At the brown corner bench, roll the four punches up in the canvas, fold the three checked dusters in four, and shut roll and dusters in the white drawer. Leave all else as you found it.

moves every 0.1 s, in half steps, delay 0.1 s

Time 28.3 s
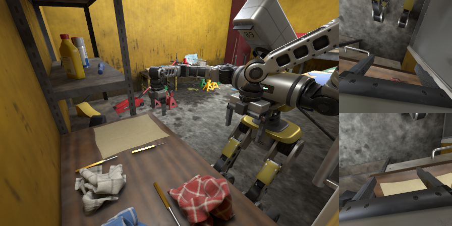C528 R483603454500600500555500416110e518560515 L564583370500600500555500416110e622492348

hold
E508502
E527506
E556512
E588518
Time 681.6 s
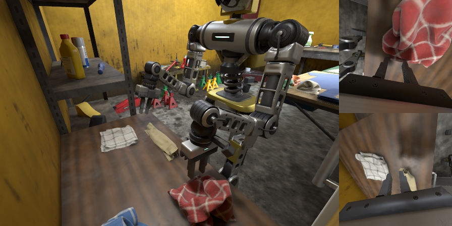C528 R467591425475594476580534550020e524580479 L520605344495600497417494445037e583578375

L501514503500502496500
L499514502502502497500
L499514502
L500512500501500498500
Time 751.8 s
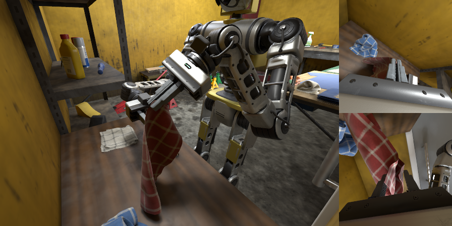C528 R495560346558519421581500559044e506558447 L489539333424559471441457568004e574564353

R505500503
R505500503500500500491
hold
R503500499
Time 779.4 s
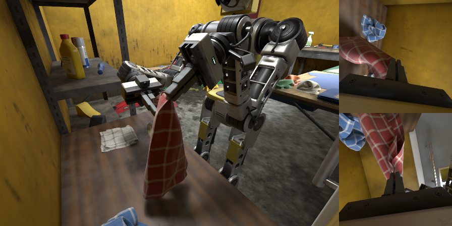C528 R493549345551531420584500554003e501554447 L500531328431555452453416472004e561567370

R502500501
hold
hold
hold
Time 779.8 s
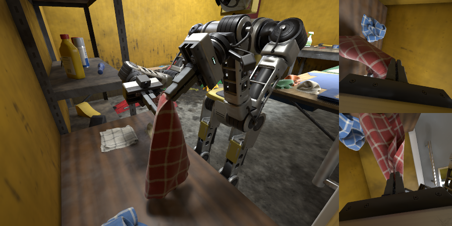C528 R493549345551531420584500554003e502555447 L500531328431555452453416472004e561567370

hold
hold
hold
hold
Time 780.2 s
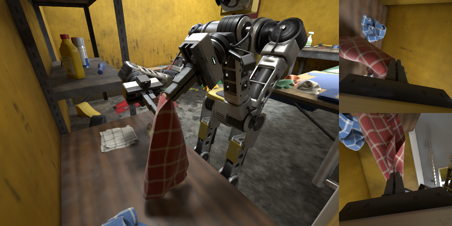C528 R493549345551531420584500554003e502555447 L500531328431555452453416472004e561567370

hold
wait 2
R499498502501502505500 L503502499
R497494505503506511500
R496492507503510518500 L503502499
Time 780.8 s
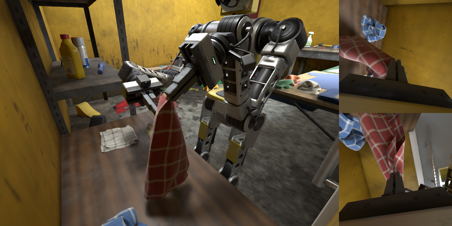C528 R493548345549533419585502553003e501555448 L500531328431555452453416472004e561567370

R496492507504514524500 L503502499e499502506
R494490506505514526500 L504504498
R494490506502514527500 L504504498501500498500
R494490506502514527500 L505504499
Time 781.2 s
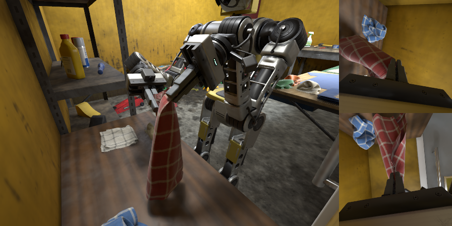C528 R492546347534543416588516545003e501557451 L501532328431555452453416472004e561568371

R496490507505514526500 L505504499
R497490505505514526500 L507504497502500501500
R495490504504514528500 L505504496
R495490504502514527500 L505504496
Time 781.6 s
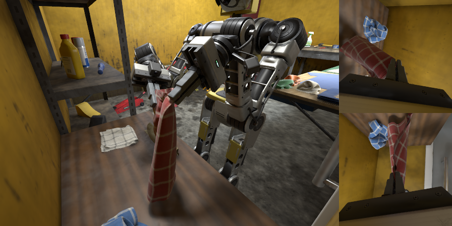C528 R491545348518550415588531537003e500557452 L502533327431555453453417471004e562568371

R496492502503514525500 L507504497501500498500
R498492503505516526500 L507506497
R498490503505516526500 L505506496503500499500
R499490502505514526500 L507506497
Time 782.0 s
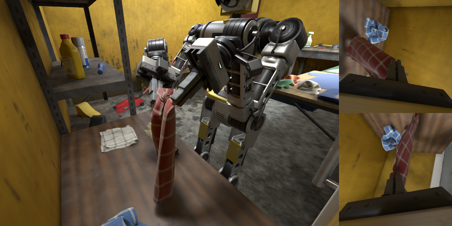C528 R490542349495554416582550527003e499557452 L503534326432556454452417470004e563569371

R499492502505514526500 L507506497501500498500
R499492502505514526500 L508508495501500498500
R499490502505514526500 L508508495503500499500
R500490500505514526500 L508506495503500499500
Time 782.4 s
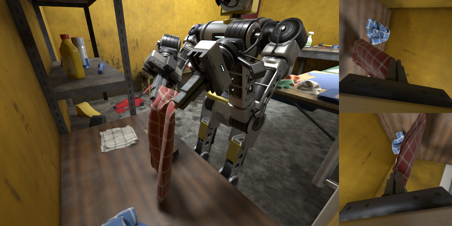C528 R490541349478554419575563521003e499556450 L504535326432557454452418469004e564569371

R500492500505514526500 L508506495
R500494500504512521500 L508506495501500498500
R500494500502510515500 L505504496
hold
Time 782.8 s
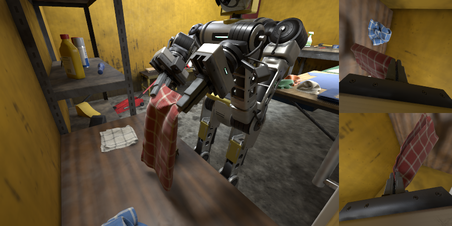C528 R490539349459551424563576516003e500553447 L506537325432558455451419468004e565570371

L500502500
hold
hold
hold
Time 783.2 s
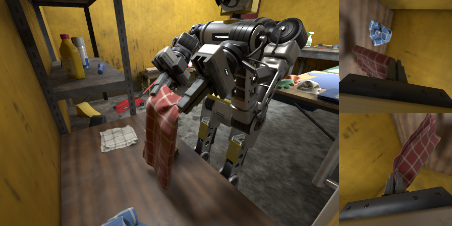C528 R490539349456550425561577516003e500553447 L506537325432559455451419468004e565570371

hold
hold
hold
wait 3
R501508498 L501504498501500498500
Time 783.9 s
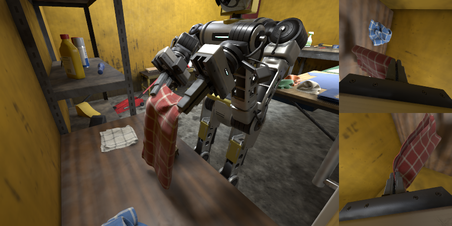C528 R490539349457550425562577516003e500553447 L506537325432559455451419468004e565570371

R504520498 L504508498
R504530498501500498500 L505514496502500497500
R507534497504498498500 L507518497505500496500
R510534499504498498500 L508520498
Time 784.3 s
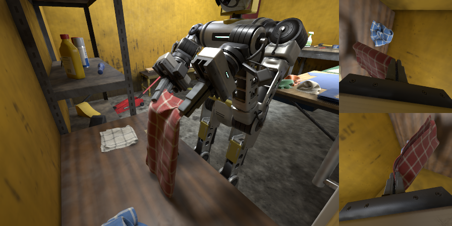C528 R491544348457551426562576517003e501556448 L507540324434561457449421467004e566571371

R514532504 L513520501502500497500
R521528508501500498500 L521520508e516512517
R527526514502500497500 L527520514501500498500
R527522517502500497500 L530520516502500497500
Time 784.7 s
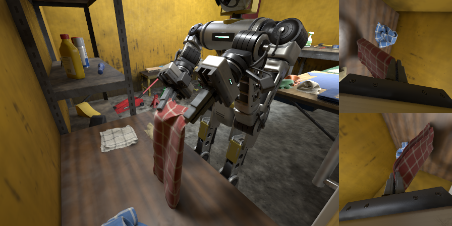C528 R495551350459553426564575518003e503559451 L511544326435563458447422466004e570573374

R528522519502498497500 L529520518503500495500
R528520519505498496500 L529520518503500495500
R528520519505500496500 L529520518503500495500
R527520517503500495500 L529520518504500493500
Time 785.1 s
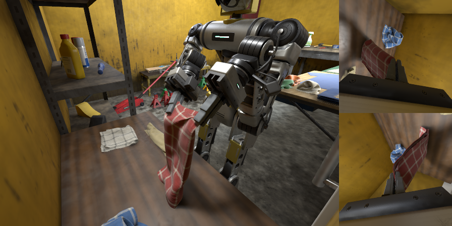C528 R502555354461556427566573521003e506562453 L518549330437566459445425464004e575576377

R526524518504498493500 L527522517504500493500
R526526518507498493500 L526526516504500493500e516510519
R525528517507498493500 L526526516507498493500
R526528516506498494500 L526526516507498493500
